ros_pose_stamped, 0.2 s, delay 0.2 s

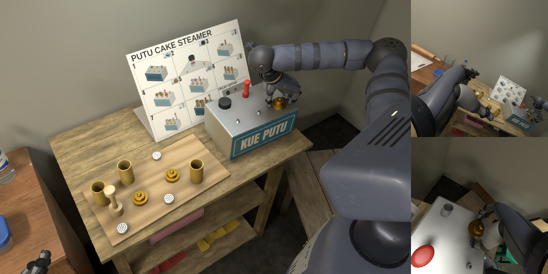R 404 -477 136, 0 1 -100, -56 -83 0, 56, tips 14 11 124, 24 82 125, 7 82 126, -10 41 62, -21 39 56. L 349 292 401, 22 -92 -32, -97 -18 -16, 96, tips 15 12 123, 21 -106 124, 4 -106 125, -13 -107 122, -28 -104 102. Camera 133 315 859, 38 -54 -75, -80 -59 2
right_pose: {position: {x: 0.4044, y: -0.4769, z: 0.1364}, orientation: {x: -0.956, y: 0.293, z: 0.000, w: 0.003}}
right_gripper: {position: 0.0556}
right_thumb: {thumb_x: 0.0142, thumb_y: 0.0113, thumb_z: 0.1240}
right_index: {index_x: 0.0243, index_y: 0.0815, index_z: 0.1253}
right_middle: {middle_x: 0.0069, middle_y: 0.0823, middle_z: 0.1256}
right_ring: {ring_x: -0.0099, ring_y: 0.0410, ring_z: 0.0621}
right_little: {little_x: -0.0213, little_y: 0.0393, little_z: 0.0565}
left_pose: {position: {x: 0.3494, y: 0.2918, z: 0.4007}, orientation: {x: 0.596, y: -0.553, z: 0.486, w: 0.321}}
left_gripper: {position: 0.0960}
left_thumb: {thumb_x: 0.0150, thumb_y: 0.0120, thumb_z: 0.1231}
left_index: {index_x: 0.0211, index_y: -0.1057, index_z: 0.1242}
left_middle: {middle_x: 0.0040, middle_y: -0.1062, middle_z: 0.1253}
left_ring: {ring_x: -0.0126, ring_y: -0.1069, ring_z: 0.1215}
left_little: {little_x: -0.0282, little_y: -0.1044, little_z: 0.1022}

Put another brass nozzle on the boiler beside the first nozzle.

right_pose: {position: {x: 0.4079, y: -0.4683, z: 0.1800}, orientation: {x: -0.960, y: 0.281, z: -0.015, w: -0.002}}
right_gripper: {position: 0.0576}
right_thumb: {thumb_x: 0.0152, thumb_y: 0.0103, thumb_z: 0.1240}
right_index: {index_x: 0.0233, index_y: 0.0825, index_z: 0.1253}
right_middle: {middle_x: 0.0061, middle_y: 0.0824, middle_z: 0.1256}
right_ring: {ring_x: -0.0099, ring_y: 0.0411, ring_z: 0.0647}
right_little: {little_x: -0.0213, little_y: 0.0393, little_z: 0.0585}
left_pose: {position: {x: 0.3495, y: 0.2918, z: 0.4007}, orientation: {x: 0.596, y: -0.553, z: 0.486, w: 0.321}}
